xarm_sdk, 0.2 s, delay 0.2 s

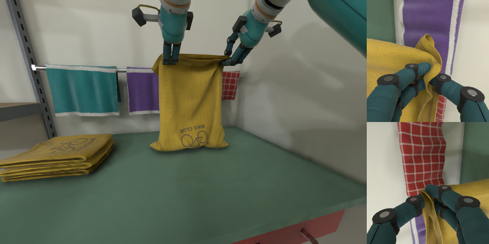R 631 -243 1183, 88 5 -46, -46 -3 -89, 0, tips 0 -5 145, 12 4 147, -12 6 147. L 623 -44 1177, 88 5 -47, 47 3 88, 0, tips 0 7 146, 12 -4 148, -12 -3 147. Base. Head -10 15. Camera 200 -16 1086, 95 -17 -26, -17 -98 0
right.set_servo_cartesian([631.5, -243.2, 1183.3, -117.7, -0.3, -86.4])
right.set_gripper_position(0)
right.move_thumb(0.0, -5.0, 145.3)
right.move_index(11.5, 4.2, 147.2)
right.move_middle(-11.5, 5.9, 147.3)
left.set_servo_cartesian([622.8, -43.7, 1177.4, 118.3, 0.1, 93.3])
left.set_gripper_position(0)
left.move_thumb(0.0, 7.2, 146.1)
left.move_index(11.5, -3.7, 147.7)
left.move_middle(-11.5, -2.9, 147.5)
base.move(0.0, 0.0, 0.0)
head.move(-10.0, 15.0)

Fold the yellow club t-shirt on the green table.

right.set_servo_cartesian([660.7, -249.7, 1183.6, -117.6, -0.3, -86.4])
right.move_thumb(0.0, 17.9, 131.9)
right.move_index(11.5, -14.8, 136.9)
right.move_middle(-11.5, -13.2, 137.0)
left.set_servo_cartesian([651.4, -50.9, 1176.9, 118.2, 0.1, 93.2])
left.move_thumb(0.0, -17.4, 131.9)
left.move_index(11.5, 17.0, 136.8)
left.move_middle(-11.5, 16.3, 137.3)
base.move(-27.3, 7.3, 0.1)
head.move(-10.0, 14.9)
